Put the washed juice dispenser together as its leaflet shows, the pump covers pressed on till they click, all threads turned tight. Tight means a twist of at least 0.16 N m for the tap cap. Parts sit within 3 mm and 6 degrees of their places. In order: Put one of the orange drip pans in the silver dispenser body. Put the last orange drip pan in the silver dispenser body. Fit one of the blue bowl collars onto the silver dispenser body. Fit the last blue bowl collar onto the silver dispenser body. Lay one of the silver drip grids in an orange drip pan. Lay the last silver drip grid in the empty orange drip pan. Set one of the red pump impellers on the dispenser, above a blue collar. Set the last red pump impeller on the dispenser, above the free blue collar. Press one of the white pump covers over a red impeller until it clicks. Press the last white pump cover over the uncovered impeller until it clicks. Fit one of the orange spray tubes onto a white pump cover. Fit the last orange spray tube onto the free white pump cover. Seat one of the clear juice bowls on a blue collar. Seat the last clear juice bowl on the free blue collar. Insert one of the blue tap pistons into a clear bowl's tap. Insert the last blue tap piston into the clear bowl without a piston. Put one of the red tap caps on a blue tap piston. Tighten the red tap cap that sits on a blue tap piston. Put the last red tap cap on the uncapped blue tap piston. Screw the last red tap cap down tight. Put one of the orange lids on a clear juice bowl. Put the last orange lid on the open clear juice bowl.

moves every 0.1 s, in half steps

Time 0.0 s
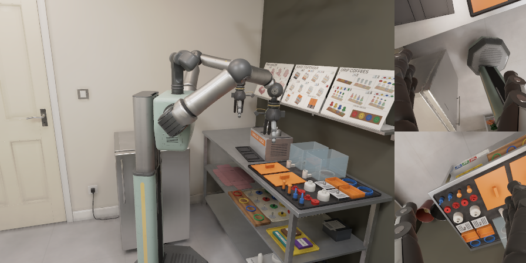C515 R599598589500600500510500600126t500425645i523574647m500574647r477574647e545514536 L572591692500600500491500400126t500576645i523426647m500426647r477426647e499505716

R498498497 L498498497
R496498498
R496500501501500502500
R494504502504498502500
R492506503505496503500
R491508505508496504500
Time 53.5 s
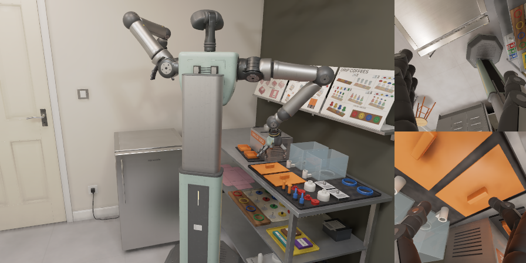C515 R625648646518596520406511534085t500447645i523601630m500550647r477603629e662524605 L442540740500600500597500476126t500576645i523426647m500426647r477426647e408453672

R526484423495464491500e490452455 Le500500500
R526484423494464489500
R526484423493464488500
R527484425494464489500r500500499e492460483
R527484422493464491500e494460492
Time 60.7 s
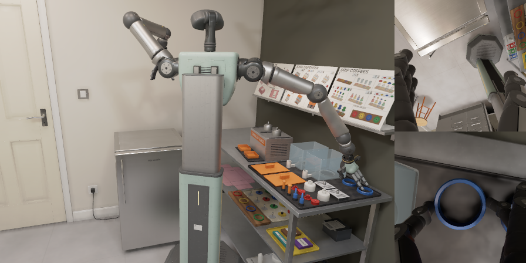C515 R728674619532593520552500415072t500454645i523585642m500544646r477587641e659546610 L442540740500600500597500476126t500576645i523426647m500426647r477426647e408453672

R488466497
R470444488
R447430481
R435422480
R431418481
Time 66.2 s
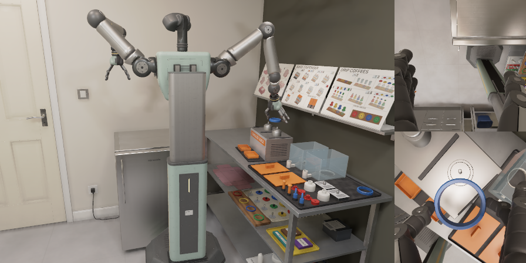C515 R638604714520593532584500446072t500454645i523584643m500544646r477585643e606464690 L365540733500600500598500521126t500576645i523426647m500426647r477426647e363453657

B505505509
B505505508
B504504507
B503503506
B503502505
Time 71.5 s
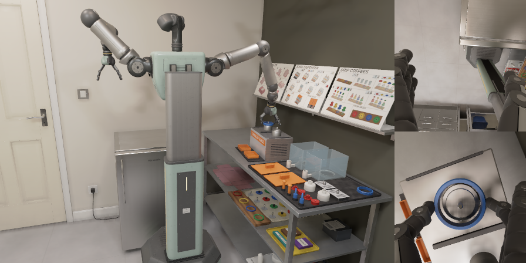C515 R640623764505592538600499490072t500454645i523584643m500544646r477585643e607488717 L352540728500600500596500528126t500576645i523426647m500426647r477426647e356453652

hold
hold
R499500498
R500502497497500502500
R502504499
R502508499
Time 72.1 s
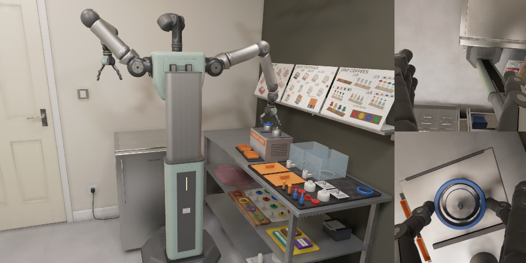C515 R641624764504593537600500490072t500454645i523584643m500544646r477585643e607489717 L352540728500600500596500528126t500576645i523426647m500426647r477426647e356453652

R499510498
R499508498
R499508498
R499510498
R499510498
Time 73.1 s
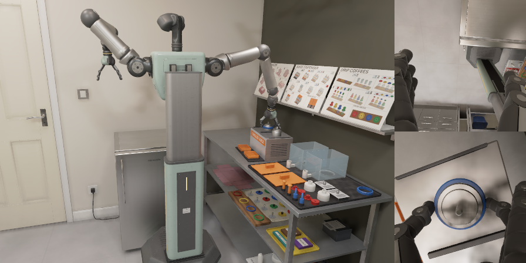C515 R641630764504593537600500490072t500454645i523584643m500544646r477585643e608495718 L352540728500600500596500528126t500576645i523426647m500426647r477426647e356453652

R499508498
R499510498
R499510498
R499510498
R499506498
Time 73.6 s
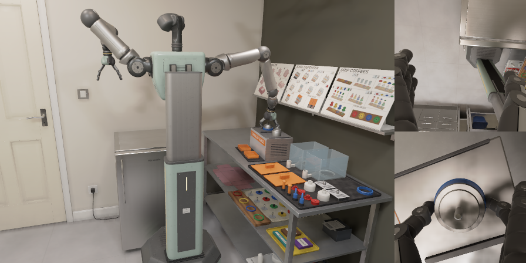C515 R641633764504593537600500490072t500454645i523584643m500544646r477585642e609497719 L352540728500600500596500528126t500576645i523426647m500426647r477426647e356453652

hold
hold
hold
R500502497500500503500t500507500i500502499m500489499r500502499
Rt500501500i500501500m500499500r500501500
Rt500499500m500501500
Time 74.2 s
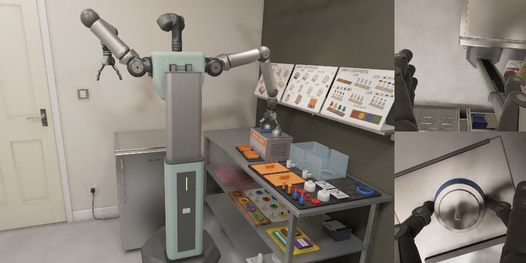C515 R641633764504593536600499490073t500453645i523585643m500544646r477586642e609498719 L352540728500600500596500528126t500576645i523426647m500426647r477426647e356453652

Rr500499501
Rt500499500m500501500r500502499
Rt500499500i500499501
Rt500495500i500503498m500505500r500502498
Rt500491500i500510493m500509500r500505496
Rt500490500i500511492m500514500r500513490
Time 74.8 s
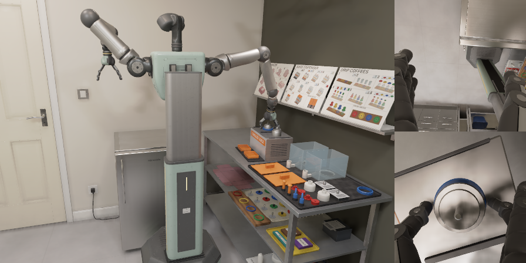C515 R641633764504593536600499490085t500447645i523587641m500550647r477587641e609498719 L352540728500600500596500528126t500576645i523426647m500426647r477426647e356453652

Rt500493500i500509494m500513500
Ri500512491m500510500r500518485
Rm500506499r500509492
Rr500507494
Rm500501500
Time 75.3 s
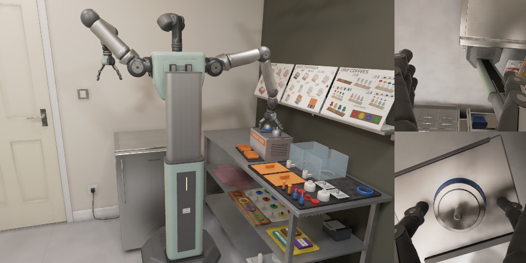C515 R641633764504593536600500490101t500443645i523599633m500561646r477600632e609498719 L352540728500600500596500528126t500576645i523426647m500426647r477426647e356453652

Rt500501500i500504496r500503497
Rt500505501i500502498m500491502r500500499
Rt500510501i500499501m500483502r500496504
Rt500512501i500495504m500479502r500494505
R497500500i500494505m500482501r500494505
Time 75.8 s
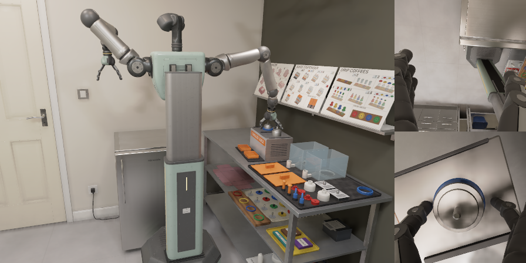C515 R641633764504593536600500490086t500449646i523598634m500553647r477600632e609498719 L352540728500600500596500528126t500576645i523426647m500426647r477426647e356453652

R497496500t500509500i500493505m500486501r500494505
R497482500t500508499i500494504m500489499r500494505
R497460500t500508499i500495503m500493499r500493505
R496440498t500505499i500495503m500497499
R485424494t500504499i500496503m500499499r500497502e481432482
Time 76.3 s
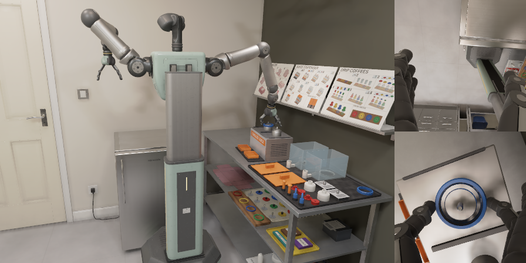C515 R640624764504593536600500490073t500455645i523588640m500546647r477589640e607491718 L353540728500600500596501528126t500576645i523426647m500426647r477426647e356453652

R467412490t500501500i500498501m500500499r500498501e473418476
R446416484i500502499m500501500r500500499
R423434477t500499500i500508494m500501500r500502498
R411458471t500502500i500511492m500498500r500504497
R414478472i500511492m500498500r500506496
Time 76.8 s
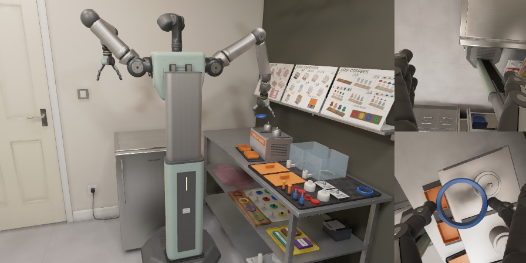C515 R625607759504593537600500490076t500454645i523590639m500548647r477590638e598470713 L352540728500600500596500528126t500576645i523426647m500426647r477426647e356453652

R426490477i500509493r500506496
R446498484m500499500r500506496
R468500489i500505496
R488500494r500503497
Rr500502498
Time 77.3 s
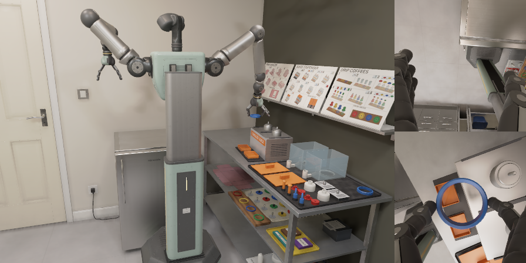C515 R612606755504593536600500490075t500455645i523599633m500548647r477597633e596466712 L352540728500600500596500528126t500576645i523426647m500426647r477426647e356453652

R500498500t500501500i500502498r500502498
hold
Ri500501499r500502499 B498499498
B492495491
B483489481
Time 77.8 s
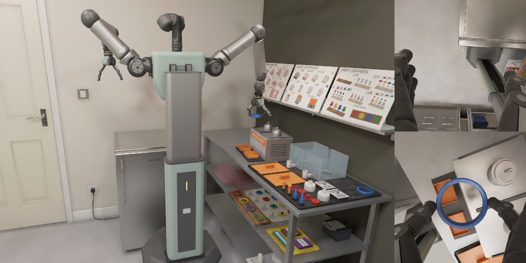C515 R615606752504593536599500489075t500455645i523598633m500548647r477601631e597466710 L354541730500600499596500526126t500576645i523426647m500426647r477426647e357453653

B473483471
Rr500500499 B464477461
B456473453
B450470447
B447468442
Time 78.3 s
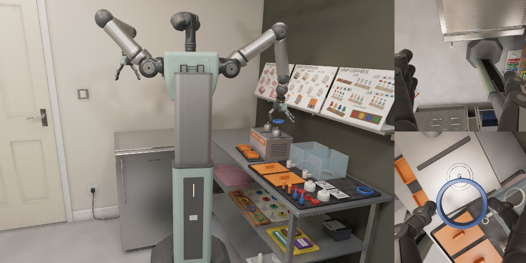C515 R648606708510593535596500472075t500455645i523599633m500548647r477597634e620466674 L388540730500600500600500510126t500576645i523426647m500426647r477426647e374454654

B445466438
B445467438
B444467438
B447468441
B451470446
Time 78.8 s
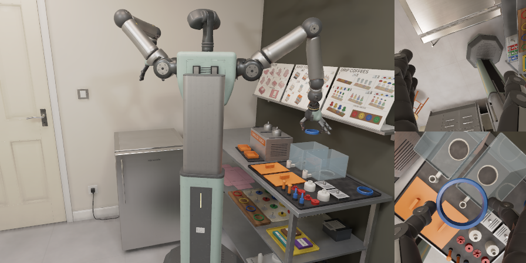C515 R678606643518593532587500451075t500455645i523599633m500548647r477597634e644466615 L430540724499600500599501487126t500576645i523426647m500426647r477426647e400453653

B457473452
B464477459
B473482469
B482488480
B491494489
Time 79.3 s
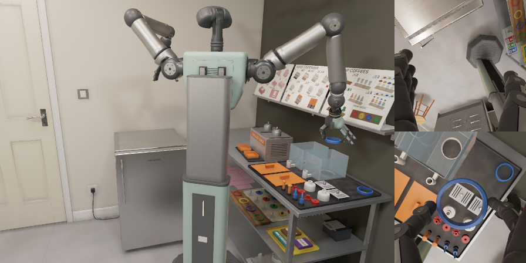C515 R688606605521593530580501441075t500455645i523599633m500548647r477597634e651466578 L451540715499600500597501475126t500576645i523426647m500426647r477426647e415454650

hold
hold
hold
hold
hold
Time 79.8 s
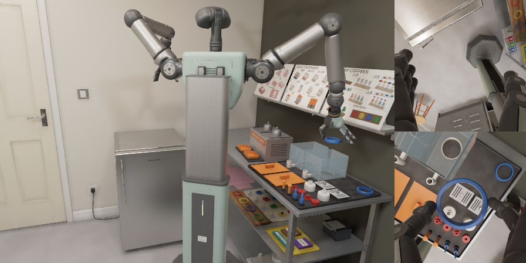C515 R687606607522593529580500440075t500455645i523599633m500548647r477597634e651466577 L451540718500600500597500475126t500576645i523426647m500426647r477426647e415453650

hold
hold
hold
hold
R503512495
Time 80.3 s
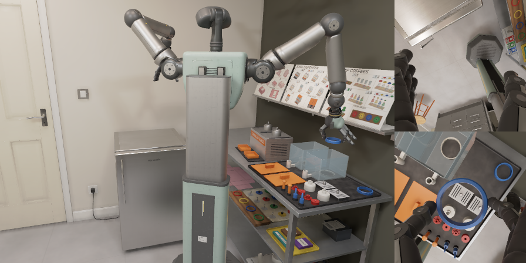C515 R688606606522593529580500440075t500455645i523599633m500548647r477597634e651466577 L451540717500600500597500475126t500576645i523426647m500426647r477426647e415453650

R514530486
R525554477500502500500
R534572473
R540582473502504499500
R543582474502506499500
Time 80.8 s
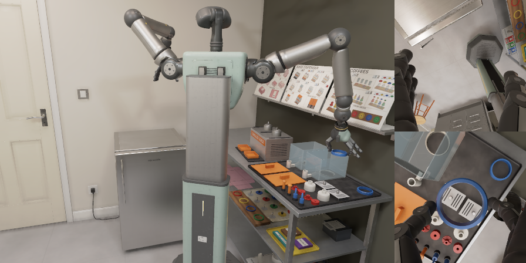C515 R697624600522593529579501439075t500455645i523599633m500548647r477597634e660481576 L451540717500600500597500475126t500576645i523426647m500426647r477426647e415453650

R547580478499506498500
R548578477499506498500
R552578479500506497500
R553574481500506497500
R559574481499508498500
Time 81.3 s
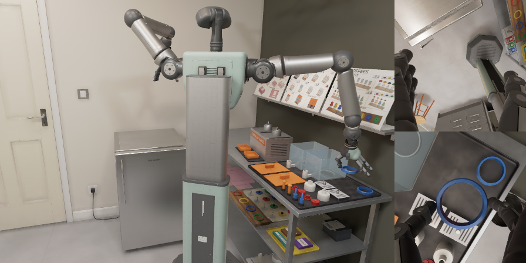C515 R712646595524593528575500434075t500455645i523599633m500548647r477597634e668505576 L451540717500600500597500475126t500576645i523426647m500426647r477426647e415453650

R563572483499506498500
R564568487500506497500
R565566489
R564558490
R557546491
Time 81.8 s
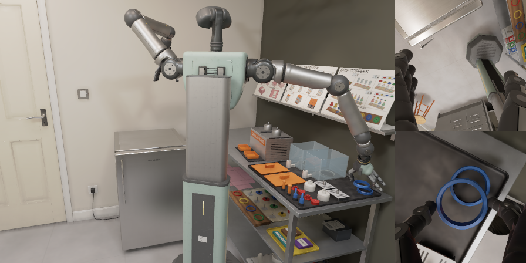C515 R730665592525593527573500432075t500455645i523599633m500548647r477597634e668532578 L451540717500600500597500475126t500576645i523426647m500426647r477426647e415453650

R542532495
R528520496
R513508497
hold
hold
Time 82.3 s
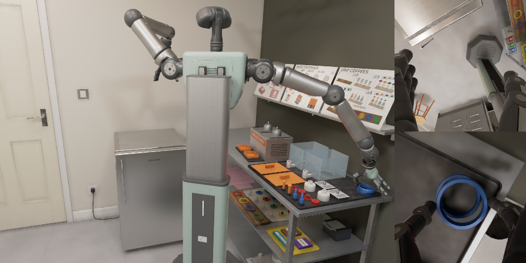C515 R735669592526593527573500432075t500455645i523599633m500548647r477597634e665544580 L451540717500600500597500475126t500576645i523426647m500426647r477426647e415453650

hold
Rt500504500m500494500
Rt500508499i500500499m500488499r500502498
Rt500512499i500497503m500482499r500499501
Rt500512499i500494504r500496503
Rt500513499i500495504m500482499r500496503
Ri500495504r500496503
Ri500493504r500496503
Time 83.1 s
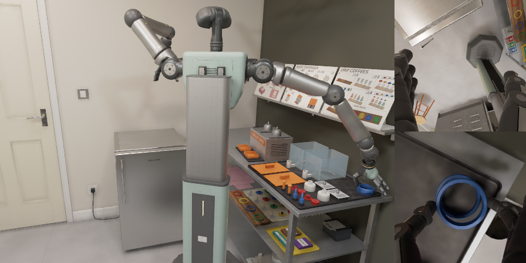C515 R735669592526593527573500432072t500456645i523593637m500546647r477592638e665544580 L451540717499600500597500475126t500576645i523426647m500426647r477426647e415453650

Ri500496503
hold
R496490498i500496502
R493476498i500499500
R478460492
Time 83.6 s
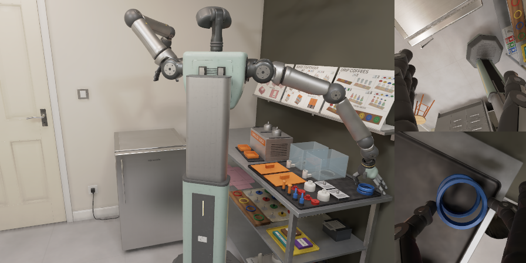C515 R735667592526593527573499432071t500456645i523585642m500546647r477589640e666541579 L451540717499600500597500475126t500576645i523426647m500426647r477426647e415453650

R452448485i500498501
R433438479i500495503
R426432477501500502500
R424426478
R426424477
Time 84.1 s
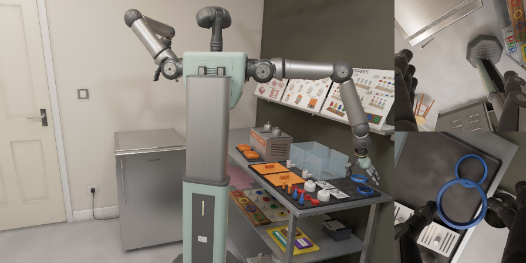C515 R718651587526593527573499432071t500456645i523582644m500546647r477589640e669514576 L451540717499600500597500475126t500576645i523426647m500426647r477426647e415453650

R426422477e488404494
R429422478
R430422479
R430420476
R434424481
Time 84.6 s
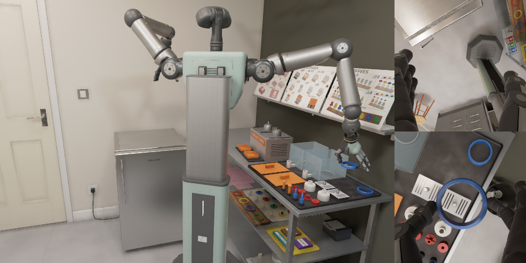C515 R699629581526593527573499432071t500456645i523581644m500546647r477589640e664490576 L451540717499600500597501475126t500576645i523426647m500426647r477426647e415453650

R438428480
R449444484
R464460487
R479476493
hold
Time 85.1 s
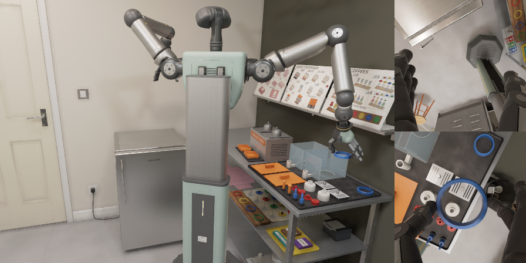C515 R687616577526593527573500432071t500456645i523581644m500546647r477589640e659477578 L451540717500600500597500475126t500576645i523426647m500426647r477426647e415453650

R498498497
hold
hold
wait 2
R498500497
hold
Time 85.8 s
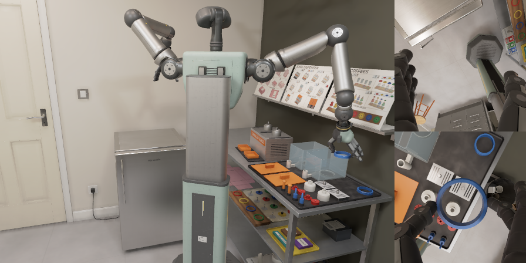C515 R687616577525593527573500432071t500456645i523581644m500546647r477589640e659477578 L451540717500600500597500475126t500576645i523426647m500426647r477426647e415453650

hold
hold
B502502503
B507507513
B514514527
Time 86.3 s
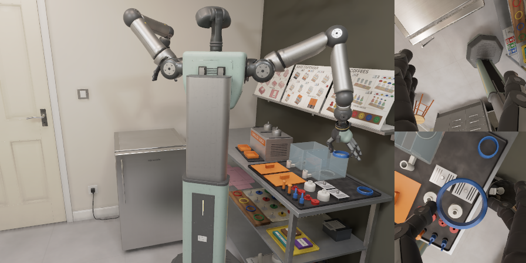C515 R687617583524593529575501434071t500456645i523581644m500546647r477589640e659478582 L448539716499600500597501477126t500576645i523426647m500426647r477426647e414453650

B520522540
B527529553
B531534561
B534538568
B536541573
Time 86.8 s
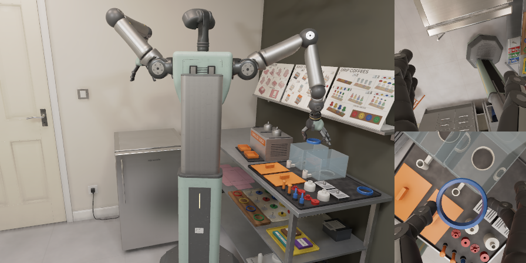C515 R671616640518593533588500452071t500456645i523581644m500546647r477589640e646477628 L407540717500600500600500499126t500576645i523426647m500426647r477426647e392454644

R499498496 B536541573
B534539570
B532536566
B528531557
B523526547
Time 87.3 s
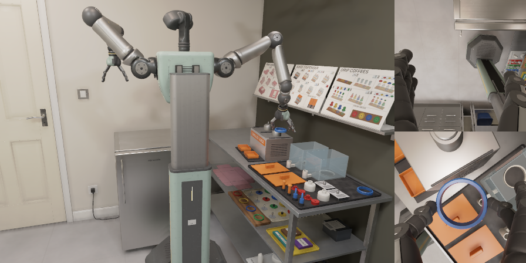C515 R639616695510593536597500475071t500456645i523581644m500546647r477589640e617478679 L365540706500600500597500524126t500576645i523426647m500426647r477426647e368453630

B517519534
B511511521
hold
hold
hold
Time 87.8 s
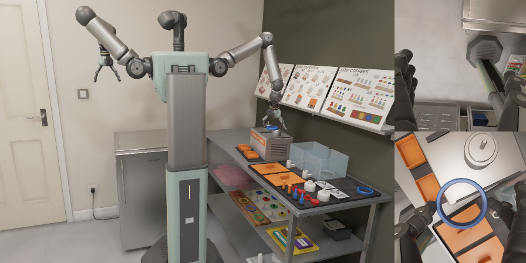C515 R632616705508593537598500480071t500456645i523581644m500546647r477589640e607478692 L358540701500600500596500529126t500576645i523426647m500426647r477426647e362453625

hold
hold
hold
hold
hold
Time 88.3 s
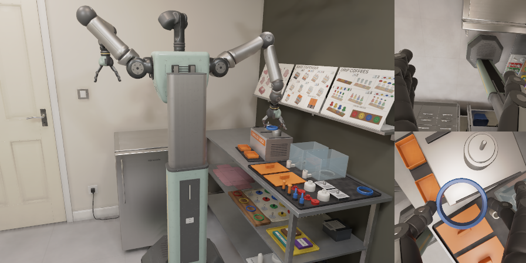C515 R632616706508593537598500480071t500456645i523581644m500546647r477589640e607477692 L357540702500600499596500529126t500576645i523426647m500426647r477426647e362453626

hold
hold
R497498515
R493496536500502500500
R497494561498506501500
